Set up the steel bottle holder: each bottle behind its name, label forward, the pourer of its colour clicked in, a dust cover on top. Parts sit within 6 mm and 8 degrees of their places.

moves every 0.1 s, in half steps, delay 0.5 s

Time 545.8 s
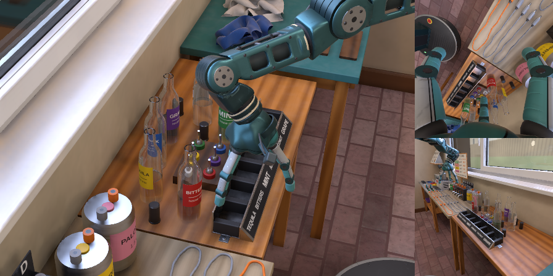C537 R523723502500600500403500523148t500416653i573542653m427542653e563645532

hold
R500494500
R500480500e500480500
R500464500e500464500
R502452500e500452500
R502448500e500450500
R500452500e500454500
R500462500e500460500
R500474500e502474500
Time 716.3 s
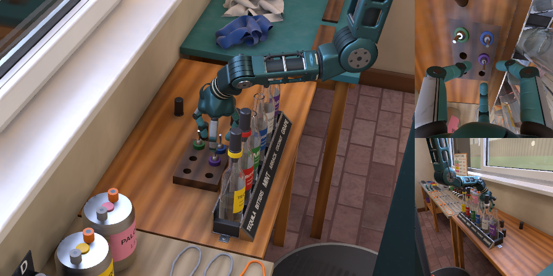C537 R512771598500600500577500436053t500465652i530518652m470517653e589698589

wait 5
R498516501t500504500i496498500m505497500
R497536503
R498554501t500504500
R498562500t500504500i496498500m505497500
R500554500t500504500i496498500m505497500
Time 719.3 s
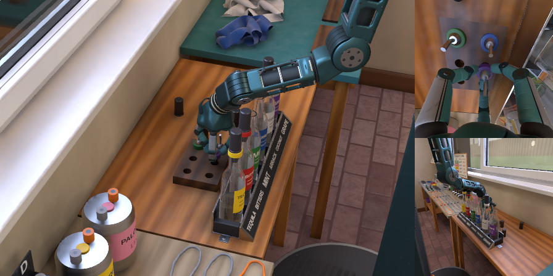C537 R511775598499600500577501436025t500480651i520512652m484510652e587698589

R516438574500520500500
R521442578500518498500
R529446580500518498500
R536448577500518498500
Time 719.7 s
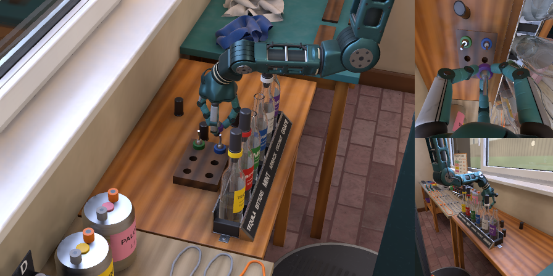C537 R513758606499600500572501430025t500480651i520512652m484510652e591698590

R546450572500520498500i465481474m534482474
R555452566502522500500i465481474m534482474
R566456556502526500500i465481474m534482474
R576462548500528498500i465481475m534482474
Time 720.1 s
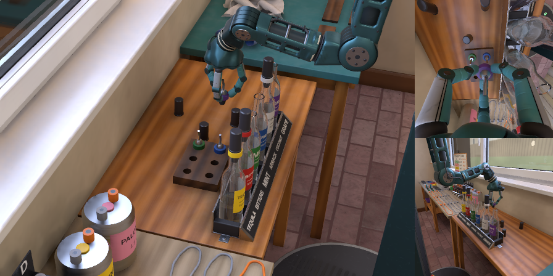C537 R519744625499600500559500420025t500480651i520512652m484510652e592698592

R585472540500528498500i465481475m534482474
R587482532500526498500i465481475m534482474
R573494523500522498500i465481475m534482474
R552500515500516498500i465481475m534482474
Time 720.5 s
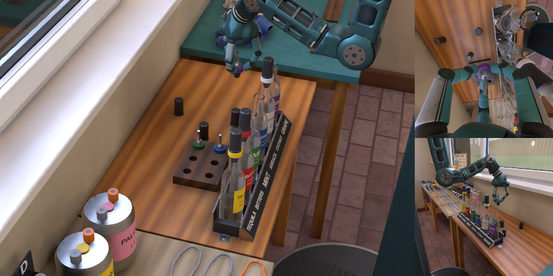C537 R530735637499600500546500411025t500480651i520512652m484510652e594698592

R527502509i465481475m534482474
R508502502i465481475m535482474
Ri464481475m535482474
Ri464481475m535482474
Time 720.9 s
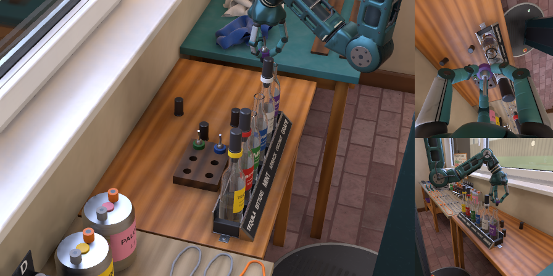C537 R547730644499600500528500404025t500480651i520512652m484510652e600698589

Ri464481475m535482474
Ri464481475m535483474
Ri464481475m535483474
Ri464481475m535483474
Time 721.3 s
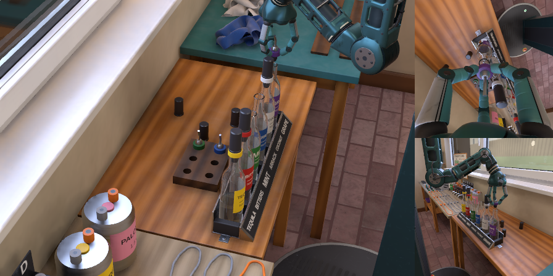C537 R551731645500600500525500403025t500480651i520512652m484509652e601698588

Ri464481475m535483474
Ri464481475m535483474
R500502500i464481475m535483474
R500518502t500525486i464481475m535483474
R498532501i464482475m535483474
R498536500i464482474m535483474
R500532500i464482474m535483474
R500520500i464482475m535483474
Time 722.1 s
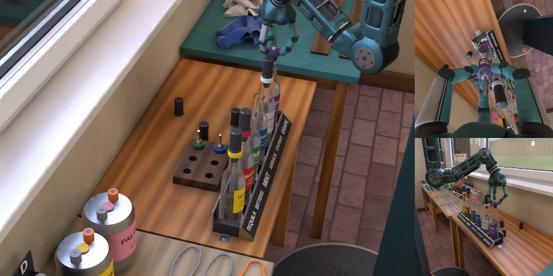C537 R551731645500600500525500403025t500480651i520512652m484510652e601698588

Ri464482475m535483474
Ri464482475m535483474
Ri464482474m535483474
Ri464482474m535483474
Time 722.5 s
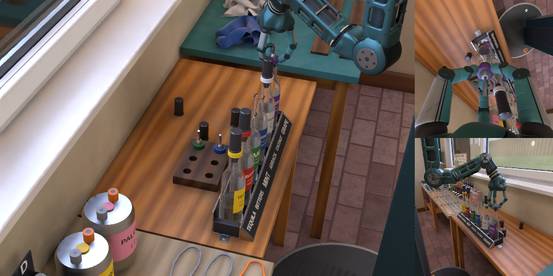C537 R550739646500600500525500403025t500480651i520512652m484510652e602698586

Ri464482475m535483474
R500502500i464482475m535483474
R500508500i464482475m535484474
R500516500i464482474m535484474
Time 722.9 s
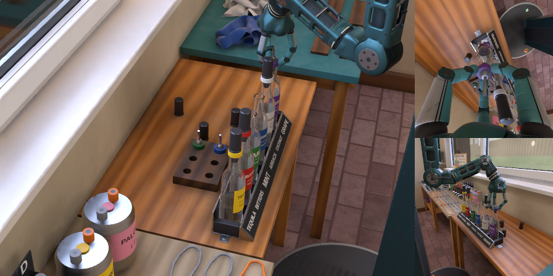C537 R550739646500600500525500403025t500480651i520512652m484509652e602698586

R500522500i464482475m535484474
R500526500i464482476m535484475
R500526500
R500524500
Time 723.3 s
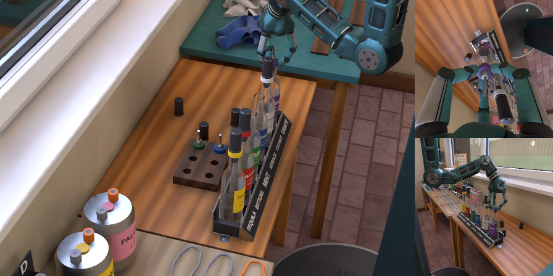C537 R550739646500600500525500403025t500480651i520512652m484509652e603698586

R500512500
R500498500
R500490500
R500482500
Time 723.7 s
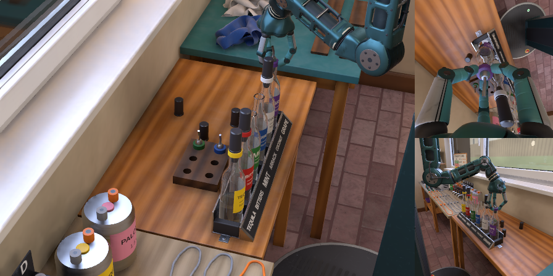C537 R550739646499600501525501403025t500480651i520512652m484509651e603698586

R500482500
hold
hold
R500496500
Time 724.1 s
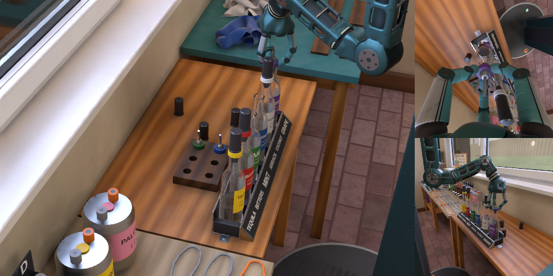C537 R550739646500600500525500403025t500480651i520512652m484509652e603698586

hold
hold
hold
R505502497
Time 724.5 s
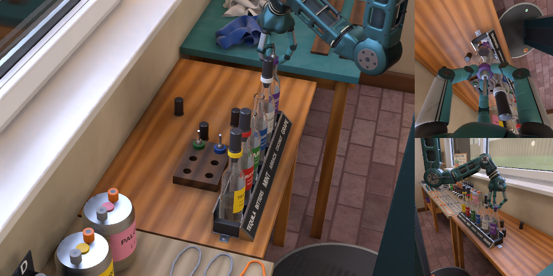C537 R550737645500600500525500403025t500480651i520512652m484509652e602698586

R505506497
R504510499
R502512500
R500508500
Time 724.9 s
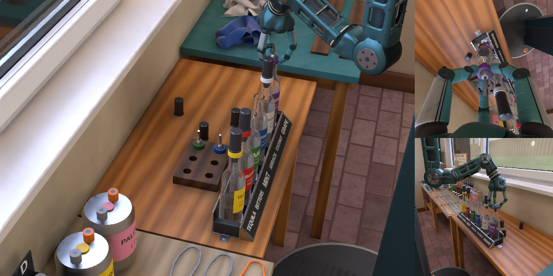C537 R551737646500600500525500403025t500480651i520512652m484509652e602698586

R500502498
hold
hold
Rt500520490i472484483m526485483
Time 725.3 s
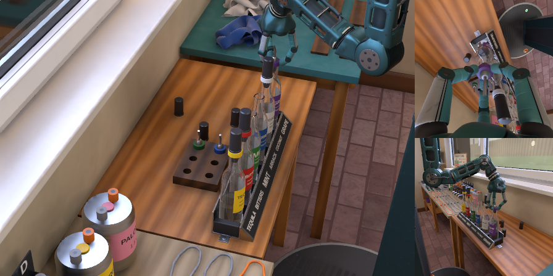C537 R551739645500600500525500403025t500480651i520512652m484509652e603698585

Rt500507497i490494496m510494496
Rt500499500i500500501m500500501
Rt500499500i501501500m499500500
Rt500499500i501501500m499501500
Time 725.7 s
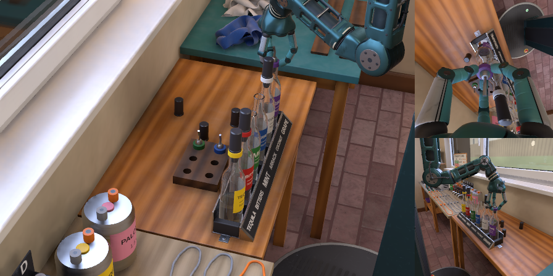C537 R551739645500600500525500403025t500480651i520512652m484509652e603698585

Rt500498499i502501499m499501499
Rt500494499i504503499m494503499
Rt500487500i510506499m487507499
Ri507504500
Rt500494501m493504500
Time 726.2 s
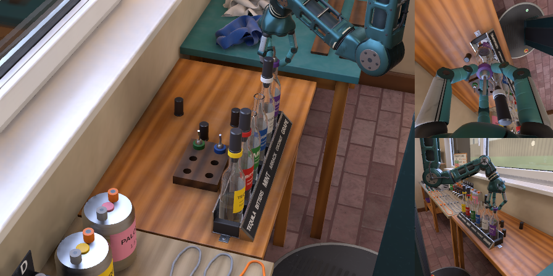C537 R551739645500600500525500403030t500478652i522513653m482511653e603698585

R500494500t500502501i498499501m502499501
R500474500i496498501m503498501
R500450500t500504500i496498500m504498500
R498426501t500504499i495497499m504498499
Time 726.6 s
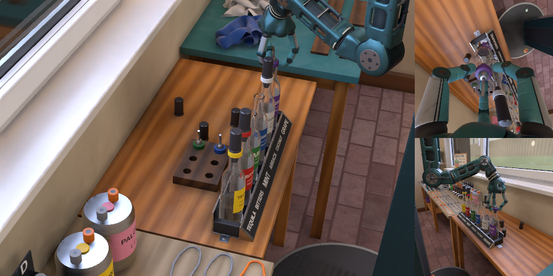C537 R551739645500600500525500403050t500467652i529517652m472516652e603698585

R497416503500498500500t500509497i490494496m510494496
R492432508497492497500t500502499i497498499m502499499
R484458513495486497500t500498501i502501501m498501501
R474484520491478496500
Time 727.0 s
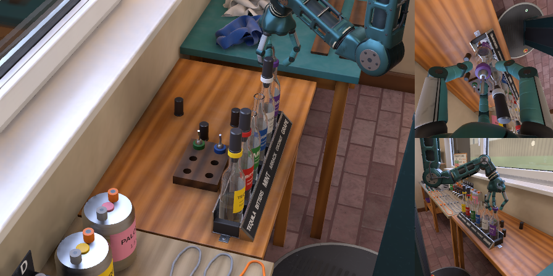C537 R551735645500600500525500403047t500468653i528516653m472516653e602698586

R467506525489474495500
R463528526488476497500
R460548527486482497500
R457570522487492495500
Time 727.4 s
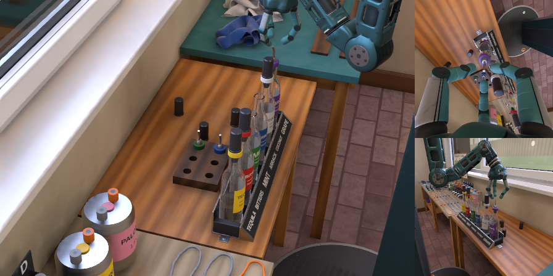C537 R550720646500600499529499404034t500474651i521512651m478513650e595698593

R458588518489502495500
R462598511489504495500
R466602506487502493500
R471604501487500495500
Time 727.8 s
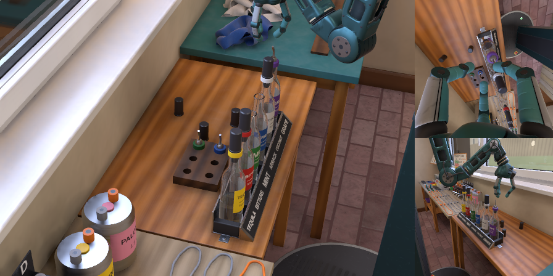C537 R543723651504599491545490412042t500470652i525515653m474515652e587697601

R476604498487498495500
R481604493489500495500
R482600489489502495500
R489584487493502496500
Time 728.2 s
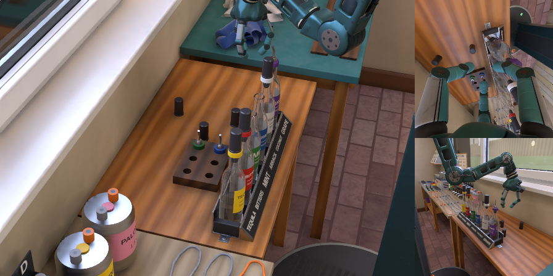C537 R534743654510598480545478414042t500470652i525515653m474515652e582695606

R495560488497504497500
R500532494
R499508498
hold
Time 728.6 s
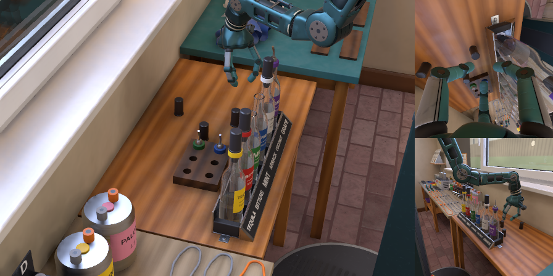C537 R529765653515594470544466417042t500470652i525515653m474515652e574692612

hold
hold
hold
hold
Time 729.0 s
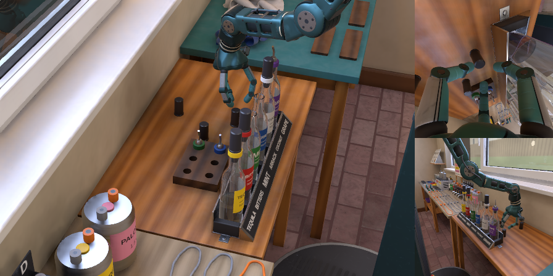C537 R528776651517593467542463417042t500470652i525515653m474515652e571690615

R502520500t500505500i496497500m504498500
R501542502
R500548502t500505500i495497500m504498500
R500542502500500500500t500505500i495497500m504498500
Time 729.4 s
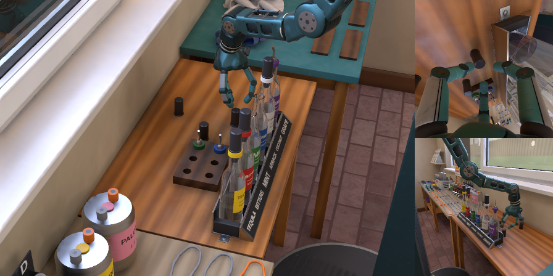C537 R528776651517593467542463417042t500470652i525515653m474515652e571690615

R500524500t500505500i495497500m504498500
Rt500505500i495497500m504498500
Rt500505500i495497500m504498500
Rt500505498i492496496m507496497
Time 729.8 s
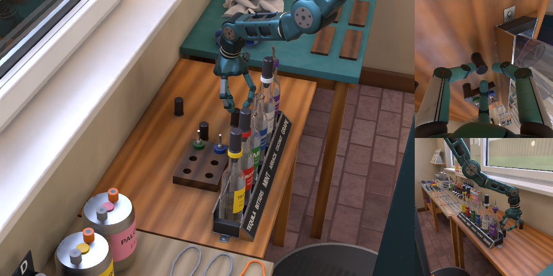C537 R528784651517593467542463417033t500475652i521512653m478513652e567687619

Rt500515492i479488487m520488488
Rt500525485i469482476m531482477
Rt500526484i467481474m533481475
hold
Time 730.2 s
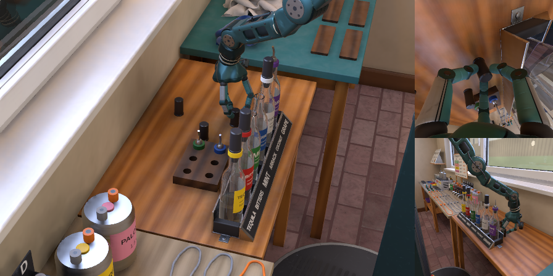C537 R528786652517593467542463417026t500479653i518510653m480511653e564685621

R500500500
Rt500524486
hold
R500496500
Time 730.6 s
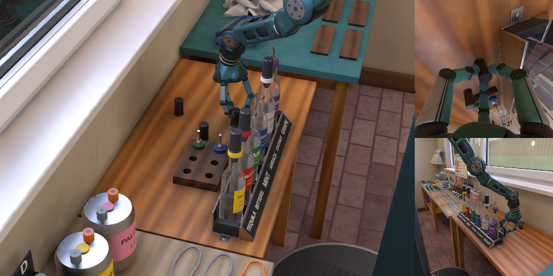C537 R528786651517593467542463417021t500483651i516509652m482510651e564685621

R500478500
R500454500
R500428500
R502410499502500500500
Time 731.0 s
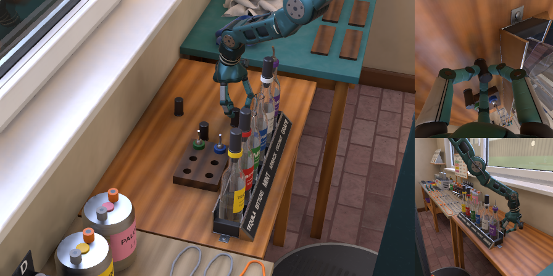C537 R528786651517593467542463417021t500483651i516509652m482510651e564685621

R502402499504502501500
R500400498503502503500
R502400500
R504400499502502500500
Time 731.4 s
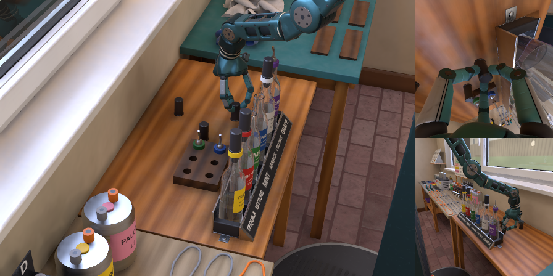C537 R528777652517593467542463417021t500483651i516509652m482510651e571690615

R506402500504502501500
R509402498504502501500
R517402496
R526404494502500500500t500523486i467482475m533482476
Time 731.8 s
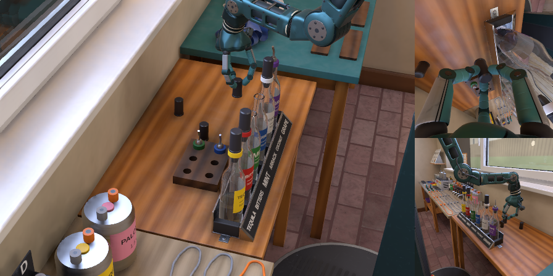C537 R529755651514594470542467415021t500483651i516509652m482510651e577693609

R537410491502500500500i467483475m533482476
R548422490502502500500i467483475m533482476
R557442486i467483475m533482476
R562462483500502498500i467483474m533482476
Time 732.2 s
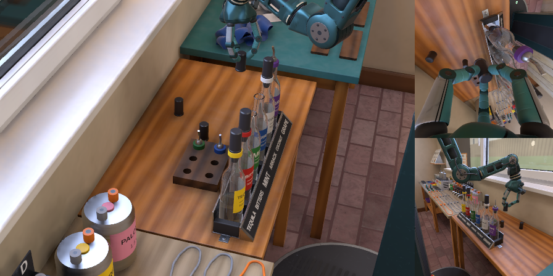C537 R532731651512596473541471414021t500483651i516509652m482510651e578694609

R558482484i467483475m533482476
R549496488500500498500i467483475m533482476
R526500494i467483475m533482476
R509500498i467483475m533482476
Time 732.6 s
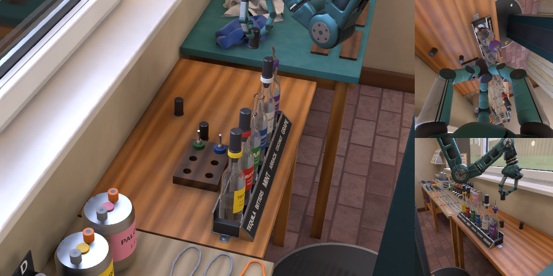C537 R541717648510596475540473413021t500483651i516509652m482510651e580694608

Ri467483475m533482476
Ri467483475m533483476
Ri467483475m533483476
Ri467483475m533483476
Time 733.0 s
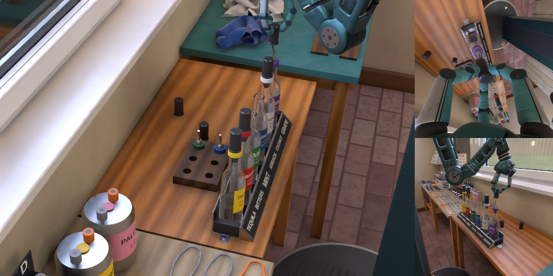C537 R551714646510597476540474412021t500483651i516509652m482510651e585696605

Rt500523487i467483475m533483476
Ri466483475m533483476
Ri466484475m533483476
Ri466484475m534483476
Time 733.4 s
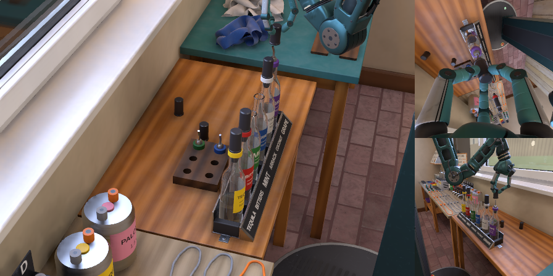C537 R551715646511596476540473412021t500483651i516509652m482510651e585696605

Ri466484475m534483476
R498508501498500500500i466484475m534483476
R495518503494500499500i466484475m534483476
R498530501i466484475m534483476
R501538502i466484475m534483476
R504540501i466484475m534483476
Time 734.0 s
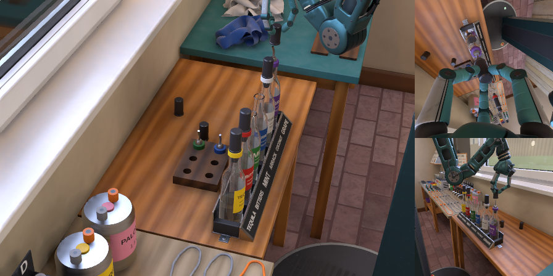C537 R551715646511596476540473412021t500483651i516509652m482510651e585696605

R502540500i466484475m534483476
R500534500i466484475m534483476
R500526500i466484475m534483476
R500514500i466484475m534483476
